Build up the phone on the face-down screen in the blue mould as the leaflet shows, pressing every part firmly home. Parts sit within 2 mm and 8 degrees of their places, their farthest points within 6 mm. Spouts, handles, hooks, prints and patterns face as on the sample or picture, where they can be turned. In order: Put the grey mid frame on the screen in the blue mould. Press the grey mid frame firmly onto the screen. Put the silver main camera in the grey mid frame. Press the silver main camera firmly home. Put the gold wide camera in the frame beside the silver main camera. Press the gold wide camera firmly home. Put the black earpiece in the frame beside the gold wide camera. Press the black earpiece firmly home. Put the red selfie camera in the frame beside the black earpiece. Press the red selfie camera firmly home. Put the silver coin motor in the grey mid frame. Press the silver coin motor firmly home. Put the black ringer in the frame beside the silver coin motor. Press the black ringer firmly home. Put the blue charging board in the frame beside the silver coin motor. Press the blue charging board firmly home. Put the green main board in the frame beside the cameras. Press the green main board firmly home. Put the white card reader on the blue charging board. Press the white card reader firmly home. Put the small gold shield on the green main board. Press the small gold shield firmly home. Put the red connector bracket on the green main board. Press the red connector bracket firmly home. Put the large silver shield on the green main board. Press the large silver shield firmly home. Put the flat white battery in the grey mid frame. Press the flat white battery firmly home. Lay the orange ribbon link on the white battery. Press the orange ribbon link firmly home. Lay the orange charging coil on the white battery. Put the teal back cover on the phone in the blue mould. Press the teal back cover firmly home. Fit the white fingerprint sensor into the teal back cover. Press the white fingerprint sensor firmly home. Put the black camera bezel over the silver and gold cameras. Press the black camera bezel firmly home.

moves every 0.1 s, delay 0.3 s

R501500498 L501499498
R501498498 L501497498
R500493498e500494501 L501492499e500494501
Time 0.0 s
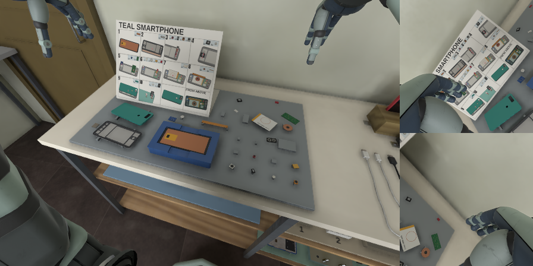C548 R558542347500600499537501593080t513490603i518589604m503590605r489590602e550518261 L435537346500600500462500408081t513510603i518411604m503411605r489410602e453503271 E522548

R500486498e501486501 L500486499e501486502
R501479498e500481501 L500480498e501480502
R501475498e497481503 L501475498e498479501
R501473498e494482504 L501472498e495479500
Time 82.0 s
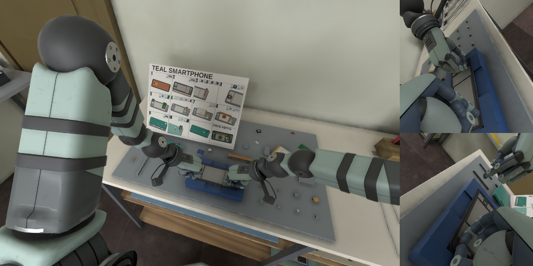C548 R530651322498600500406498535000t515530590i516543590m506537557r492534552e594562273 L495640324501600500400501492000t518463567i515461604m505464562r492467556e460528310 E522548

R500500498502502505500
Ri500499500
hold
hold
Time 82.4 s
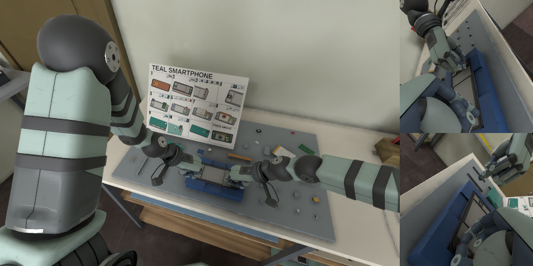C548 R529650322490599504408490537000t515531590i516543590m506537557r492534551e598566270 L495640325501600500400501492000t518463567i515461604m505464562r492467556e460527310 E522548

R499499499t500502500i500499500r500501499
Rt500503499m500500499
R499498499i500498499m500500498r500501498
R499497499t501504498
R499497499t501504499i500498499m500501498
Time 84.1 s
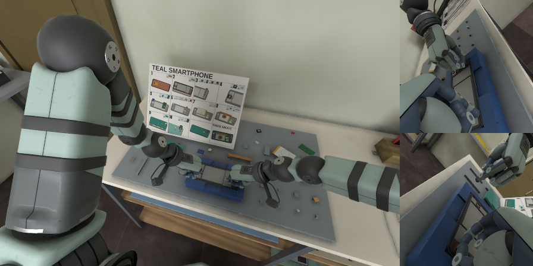C548 R529649321489599504408489538000t514533590i516543591m506537556r492535550e600566269 L495640325501600500400501492000t518463567i515461604m505464562r492467556e460527310 E522548

Rm500500503
Rt500499500r500500501
hold
hold
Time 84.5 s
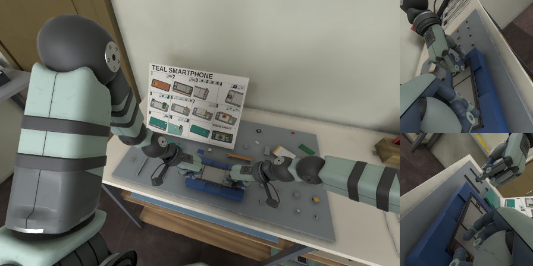C548 R529649321489599504408489538007t514525590i515553591m506537561r492534555e599566269 L495640325501600500400501492000t518463567i515461604m505464562r492467556e460527310 E522548

hold
R500496499
R502492498 L501499499
R508490495 L507496498500500499500
R517491492500499499500t500501500i500499500 L515493498501500497500
R528493488500498498500t500502499i500498499r500500499 L526493497501500494500
R536495486499498498500t500501500i500499500r500500501 L537496496501500491500
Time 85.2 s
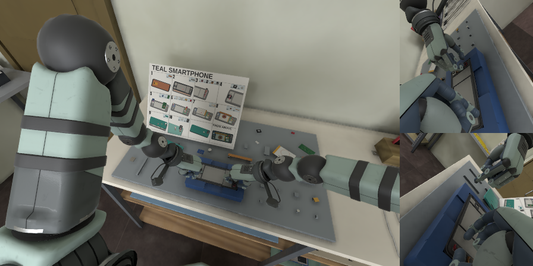C548 R530648321489599504408489538007t514525590i515553591m506537562r492534555e600565269 L495640324501600500400501492000t518463567i515461604m505464562r492467556e460527310 E522548

R542498484499498498500t500501500i500499500r500500499 L545501496501500489500
R545501483499497498500t500500501i500501501r500500501 L548505496501500488500
R545503483499497497500e516498477 L545508496501501489500
R545504483499497497500e514499478 L538510496501501491500
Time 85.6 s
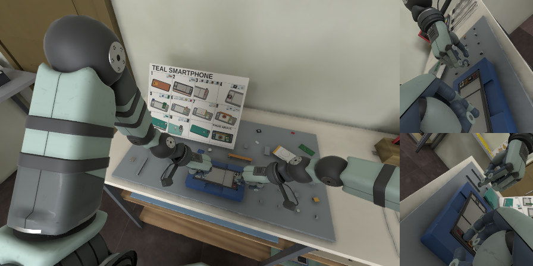C548 R541645317491600503407491536006t514526590i515552591m506537562r492534555e606561262 L506638324509600501401510492000t518463567i515461604m505464562r492467556e463528310 E522548

R545506482498497497500e512499480 L526512497501500493500
R543507483499497497500r500500499 L514512498501500495500
R538510485499498497500 L505508498
R532512487499498497500
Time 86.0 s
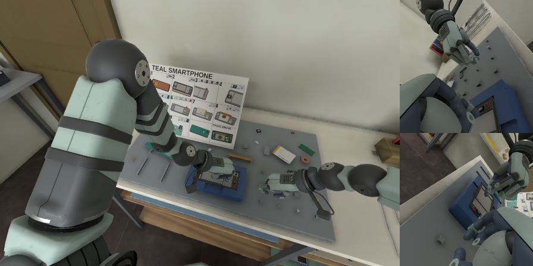C548 R560646310495600502405494532006t514526591i515553592m506537562r492534556e612559251 L525641322525597502403525493000t518463567i515461604m505464562r492467556e469537315 E522548

R523513491
R514513494499499499500 L499499500
R506508497
hold
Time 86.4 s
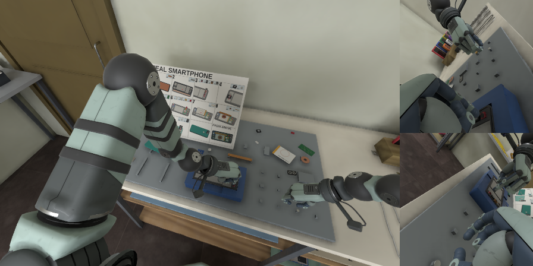C548 R577650304498600500404498529006t514526591i515553592m506537562r492534555e616559245 L530645322529596502405529493000t518463567i515461604m505464562r492467556e470543318 E522548

hold
hold
hold
hold
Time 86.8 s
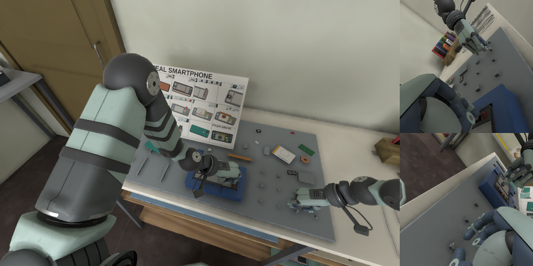C548 R581654303499600499404499528006t514526591i515553592m506537562r492534555e616561245 L530644322529596502405529493000t518463567i515461604m505464562r492467556e470543318 E522548

R498499500 L498500499
R497499500
L498499500
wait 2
L500503499
